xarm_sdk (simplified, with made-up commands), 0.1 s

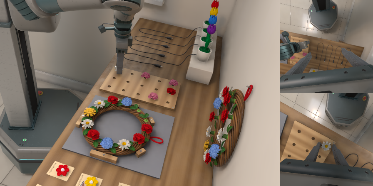R 415 -212 22, 0 0 -100, 0 100 0, 50. L 441 -10 313, 0 0 -100, 0 100 0, 128. Camera 346 -1194 728, 14 75 -65, 99 -8 12
right.set_servo_cartesian([414.7, -212.3, 21.7, -179.9, 0.1, -180.0])
right.set_gripper_position(335)
left.set_servo_cartesian([441.3, -10.3, 312.7, 179.9, -0.1, -180.0])
left.set_gripper_position(850)

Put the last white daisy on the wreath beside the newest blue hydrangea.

right.set_servo_cartesian([415.1, -212.2, 21.8, -179.9, 0.2, -180.0])
right.set_gripper_position(162)
left.set_servo_cartesian([441.2, -10.4, 312.7, 179.9, -0.2, -180.0])
